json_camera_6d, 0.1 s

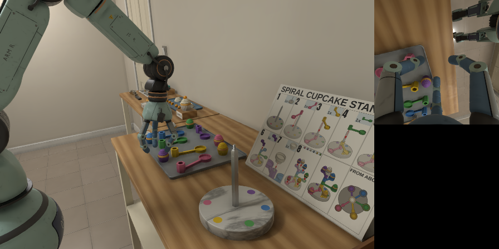R -99 72 868, -5 97 22, -96 -11 27, 56, tips 0 -36 146, 31 18 147, -31 18 147. Base. Camera 1344, -8 -94 -33
{"arm": {"position": [-0.099, 0.072, 0.868], "rotation": [-0.288, 0.198, -0.937, -0.956, -0.110, 0.271], "gripper": 0.056, "thumb": [0.000, -0.036, 0.146], "index": [0.031, 0.018, 0.147], "middle": [-0.031, 0.018, 0.147]}, "base": [0.000, 0.000, 0.000]}

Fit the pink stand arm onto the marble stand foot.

{"arm": {"position": [-0.100, 0.071, 0.867], "rotation": [-0.288, 0.199, -0.937, -0.956, -0.108, 0.271], "gripper": 0.056, "thumb": [0.000, -0.036, 0.146], "index": [0.031, 0.017, 0.146], "middle": [-0.031, 0.017, 0.146]}, "base": [0.032, 0.015, -0.021]}
